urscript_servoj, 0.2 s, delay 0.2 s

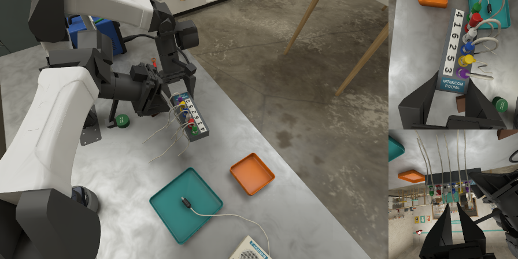R joints 72 29 64 62 143 56, 314 101 184, 84 -1 -55, -2 100 -6, 18. L joints 4 13 102 64 62 95, 385 160 108, -1 -46 -89, -100 -1 2, 60. Camera 260 -237 606, 20 49 -85, 92 -39 -1
servoj([1.2482, 0.5106, 1.1184, 1.0792, 2.4958, 0.9790]) # right
rq_move(194) # right
servoj([0.0688, 0.2227, 1.7856, 1.1140, 1.0906, 1.6607]) # left
rq_move(51) # left

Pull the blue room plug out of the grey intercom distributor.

servoj([1.2143, 0.4952, 1.1692, 1.0248, 2.4708, 0.9790]) # right
rq_move(86) # left
